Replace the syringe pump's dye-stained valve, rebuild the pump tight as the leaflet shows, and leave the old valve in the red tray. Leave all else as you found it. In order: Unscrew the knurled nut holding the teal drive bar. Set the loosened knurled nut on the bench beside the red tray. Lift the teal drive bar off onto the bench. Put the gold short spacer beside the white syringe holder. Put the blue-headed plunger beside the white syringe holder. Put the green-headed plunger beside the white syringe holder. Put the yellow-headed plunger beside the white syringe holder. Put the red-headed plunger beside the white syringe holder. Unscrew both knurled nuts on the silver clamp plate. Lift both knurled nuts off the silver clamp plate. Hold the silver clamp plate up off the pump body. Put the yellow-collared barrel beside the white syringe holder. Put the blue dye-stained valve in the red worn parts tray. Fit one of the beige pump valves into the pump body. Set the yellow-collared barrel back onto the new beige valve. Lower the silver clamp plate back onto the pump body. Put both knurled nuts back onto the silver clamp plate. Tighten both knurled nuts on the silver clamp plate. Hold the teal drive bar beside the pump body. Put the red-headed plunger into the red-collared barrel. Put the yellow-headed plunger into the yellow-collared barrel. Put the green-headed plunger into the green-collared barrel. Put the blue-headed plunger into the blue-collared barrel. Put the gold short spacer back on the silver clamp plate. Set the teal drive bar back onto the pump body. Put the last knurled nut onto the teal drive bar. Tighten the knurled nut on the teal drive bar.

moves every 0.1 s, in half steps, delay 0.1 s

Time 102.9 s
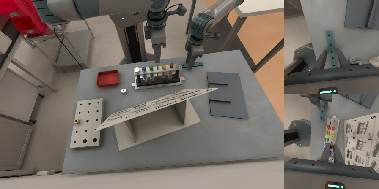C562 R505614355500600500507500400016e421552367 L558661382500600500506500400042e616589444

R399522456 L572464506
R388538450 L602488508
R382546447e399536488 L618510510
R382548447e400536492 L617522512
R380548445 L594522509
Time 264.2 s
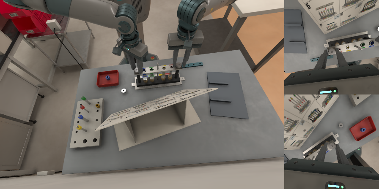C562 R483633355500600500412500548036e402544371 L535633358499600500402500481036e593579420

R498498502500354500500 L498498502500356498500e496480501
R500498502500354500500 L500498502500354500500
R500498502500354500500e493542481 L500498502500354500500
R500498502500354500500 L500498502500354500500e497482504
R500498502500354498500 L500498502500354500500
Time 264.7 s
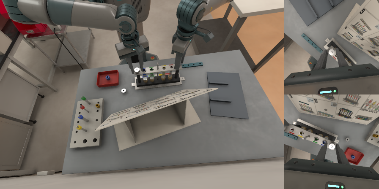C562 R483633355500600500414500449036e399553367 L535633358500600500466500406036e592575420

R500500502500354500500 L500498502500354500500
R498500502500354500500e496540483 L500498502500354500500e496480501
R500500502500354500500 L500498502500354500500
R500498502500354500500 L500498502500352500500
R500498502500354500500e500534488 L499498504500352500500e492478501
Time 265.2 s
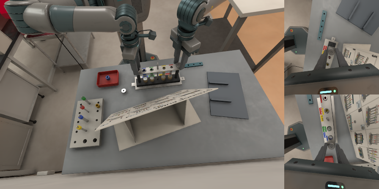C562 R483633355500600500501500400036e398560363 L535633358500600500564500423036e592571422

R500498502500354500500 L500498502500354500500
R500498502500354500500 L498498502500354500500
R500498502500354500500 L500498502500354500500e490476501
R500498502500354500500 L500498502500354500500
R500498502500354500500e505530491 L500498502500354500500
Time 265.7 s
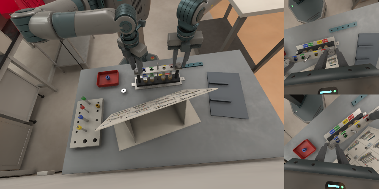C562 R483633355500600500587500450036e398567361 L535633358500600500598500517036e591565423

R498498502500354500500 L500496502500354500500
R500498502500354500500e505524493 L499498504500354500500e488472502
R500498502500354500500 L500498502500354500500
R500500502500354500500 L500498502500354500500
R500500502500378500500 L500498502500378500500e490478503
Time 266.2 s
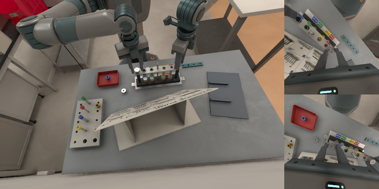C562 R483633355500600500587500550036e398572360 L535633358500600500535500594036e589559424

R500498502498422500500 L500498502500422500500
R500498502
hold
R500498502500498502464 L500498502498498500464
R500498502 L500498502
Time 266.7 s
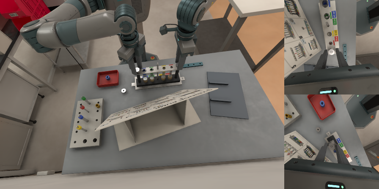C562 R483633355500600500557500582034e398574359 L535633358500600500491500600026e588557424

R500498502500500500500 L499498504500500500500
hold
R499498504500524500500 L499498504500524500500
R499498504500570500500e504488503 L500498502500570500500
R499498504500610500500 L499498504500610500500
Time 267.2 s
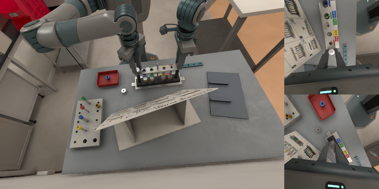C562 R483633355500600500562500578026e398574359 L535633358500600500498500600026e589558424

R499498504500634500500 L499498504500634500500e507532491
R499498504500642500500e501474506 L499498504500642502500
R499498504500646500500 L499498504500646502500
R501498504500646500500 L499498504500646502500e505532491
R501498504500646500500 L499498504500646500500
